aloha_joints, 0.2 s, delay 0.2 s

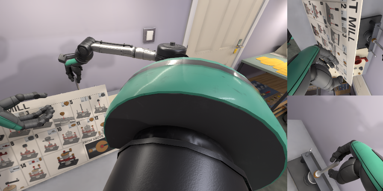R joints 41 84 -38 89 73 -49 21, 524 -528 206, 9 1 -100, 97 -22 9, 16, tips 15 31 124, 23 62 126, 7 62 125, -10 40 66, -21 39 60. L joints 82 -4 -75 66 103 -68 140, 419 -286 283, -27 -95 -17, 1 -18 98, 30, tips 15 -24 124, 21 -69 126, 4 -69 125, -12 -70 122, -28 -72 109. Torso joints 337. Base. Head -73 38. Camera 44 -83 566, 20 -76 -62, -96 -29 4
[1.426, -0.072, -1.307, 1.153, 1.801, -1.184, 2.440, 0.31, 0.015, -0.024, 0.124, 0.021, -0.069, 0.126, 0.004, -0.069, 0.125, -0.012, -0.070, 0.122, -0.028, -0.072, 0.109, 0.711, 1.459, -0.672, 1.552, 1.276, -0.862, 0.358, 0.17, 0.015, 0.031, 0.124, 0.023, 0.062, 0.126, 0.007, 0.062, 0.125, -0.010, 0.040, 0.066, -0.021, 0.039, 0.060, 0.337, 0.000, 0.000, 0.000, -1.279, 0.660]

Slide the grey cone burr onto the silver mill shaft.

[1.426, -0.073, -1.308, 1.151, 1.801, -1.184, 2.439, 0.31, 0.015, -0.024, 0.124, 0.021, -0.068, 0.125, 0.004, -0.069, 0.125, -0.012, -0.070, 0.122, -0.027, -0.072, 0.109, 0.769, 1.456, -0.627, 1.553, 1.292, -0.963, 0.331, 0.18, 0.015, 0.031, 0.124, 0.023, 0.062, 0.126, 0.007, 0.062, 0.125, -0.010, 0.040, 0.066, -0.021, 0.039, 0.060, 0.337, 0.000, 0.000, 0.000, -1.278, 0.660]
